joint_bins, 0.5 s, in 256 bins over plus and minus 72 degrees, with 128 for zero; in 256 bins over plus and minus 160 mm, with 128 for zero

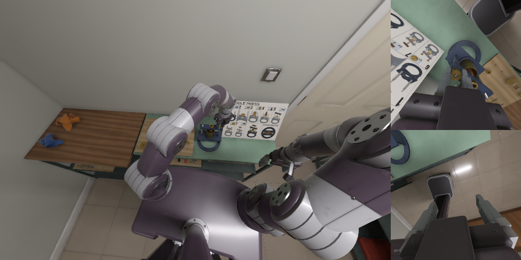R joints 28 -5 28 133 0 24 -28, 258 -294 331, 0 0 -100, 0 -100 0, 94. L joints -27 48 23 66 0 44 -113, 498 -37 226, 0 0 -100, -64 77 0, 24. Torso joints 874. Camera 10 14 934, 51 12 -85, 23 -97 0

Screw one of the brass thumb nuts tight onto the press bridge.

128 128 128 128 128 128 128 255 128 128 128 128 128 128 125 104 128
